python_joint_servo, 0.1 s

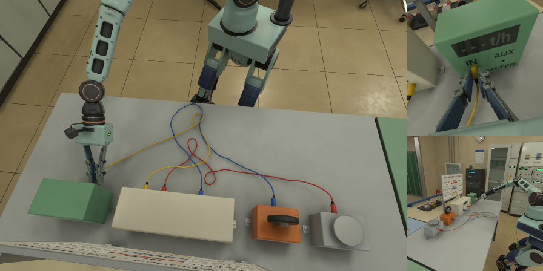R joints 44 72 47 72 4 14 114, 806 -94 59, 71 35 -61, 44 -90 -1, 13. Torso joints 332. Camera 769 321 754, -36 -26 -90, -54 84 -3
arm.servo_j([0.765, 1.254, 0.823, 1.262, 0.061, 0.246, 1.983])
arm.gripper.move(0.013)
torso.move(0.332)

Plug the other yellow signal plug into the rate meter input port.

arm.servo_j([0.766, 1.253, 0.824, 1.267, 0.062, 0.242, 1.983])
arm.gripper.move(0.025)
